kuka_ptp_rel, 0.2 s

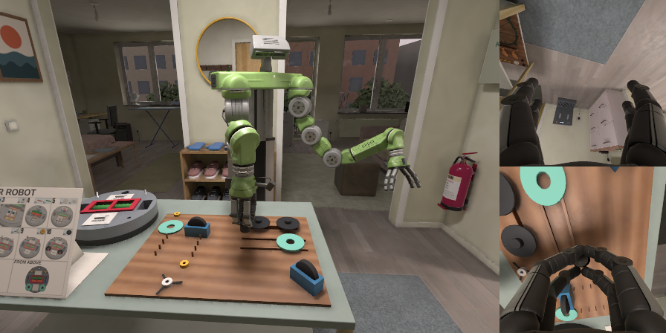R joints 26 26 62 27 116 153 135, 555 -422 124, 1 0 -100, 70 -71 1, 0, tips 20 -4 145, 18 7 146, -18 5 145, -18 -11 147. L joints 37 25 9 90 150 136 -8, 550 455 33, 41 -14 -90, 32 95 0, 126, tips 18 74 147, 18 -74 147, -18 -74 147, -18 74 147. Torso joints 607. Base. Camera 1118 -730 506, -82 48 -31, 51 86 -1

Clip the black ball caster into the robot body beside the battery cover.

R: PTP_REL {A1 4.00, A2 -2.21, A3 9.92, A4 -8.13, A5 0.23, A6 -0.71, A7 -4.67}
R: SET_thumb({thumb_x 0.0, thumb_y 1.8, thumb_z -1.1})
R: SET_index({index_x 0.0, index_y -2.2, index_z -1.7})
R: SET_middle({middle_x 0.0, middle_y -1.6, middle_z -1.3})
R: SET_ring({ring_x 0.0, ring_y 2.0, ring_z -1.6})
L: PTP_REL {A1 -0.02, A2 0.96, A3 -1.77, A4 1.07, A5 -0.30, A6 0.45, A7 -0.21}
SET_torso({t1 -0.8})
